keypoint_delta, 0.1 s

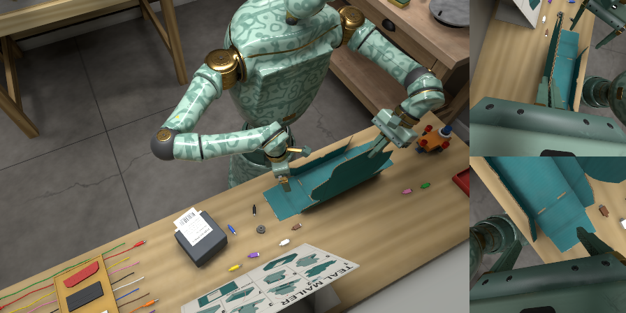R 144 933 533, 27 96 2, 6 0 -100, 110. L 380 805 524, -44 86 -27, -45 5 89, 2. Base. Camera 1027, -2 84 54, 100 2 0

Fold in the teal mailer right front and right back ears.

R491537497509498504500500495 L501506498502500498498501506 B500500500
